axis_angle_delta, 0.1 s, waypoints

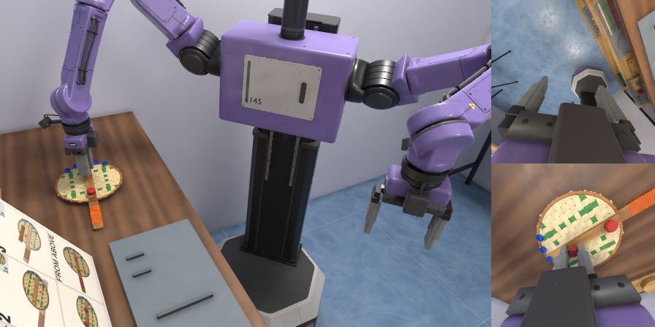R 342 -473 48, 0 0 -100, 94 34 0, 20. L 478 317 225, 0 0 -100, 0 -100 0, 94. Base. Camera 1048 184 712, -79 -22 -58, -31 95 6

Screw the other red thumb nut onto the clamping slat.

right position: 0.0 0.0 -1.2; rotation: -0.87 0.38 -0.30 0.5; gripper: 0.1
left position: 0.0 0.0 0.0
base: 0.0 0.0 0.0
